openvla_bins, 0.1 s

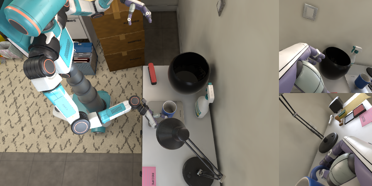R 163 159 1090, 100 4 9, -1 95 -30, 2, tips 12 38 121, 21 54 121, 4 56 123, -13 52 118, -28 56 107. L 4 -393 1064, 15 98 15, -98 16 -7, 93, tips 15 10 122, 21 -103 119, 4 -105 123, -13 -106 119, -28 -101 98. Camera 1168, -5 -41 -91

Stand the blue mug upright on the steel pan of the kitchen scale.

128 129 130 128 128 128 0 128 128 128 128 128 128 128 128 128 128 128 128 128 128 128 128 128 128 128 128 128 255 128 128 128 128 128 128 128 128 128 128 128 128 128 128 128
